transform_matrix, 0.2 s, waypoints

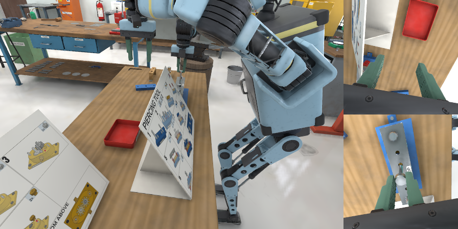R 423 -76 1018, 0 0 -100, -100 0 0, 19. L 560 220 1161, -1 0 -100, 100 1 -1, 57. Base. Camera 372 885 1380, 7 -83 -56, -99 -12 5
right matrix: 0.003 -1.000 0.002 0.423 -1.000 -0.002 0.004 -0.076 -0.004 -0.002 -1.000 1.018; gripper: 0.019
left matrix: -0.005 1.000 -0.008 0.560 1.000 0.005 -0.003 0.220 -0.003 -0.008 -1.000 1.161; gripper: 0.057
base: 0.000 0.000 0.000

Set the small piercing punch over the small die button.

right matrix: 0.003 -1.000 0.003 0.423 -1.000 -0.003 0.004 -0.076 -0.003 -0.003 -1.000 1.010; gripper: 0.000
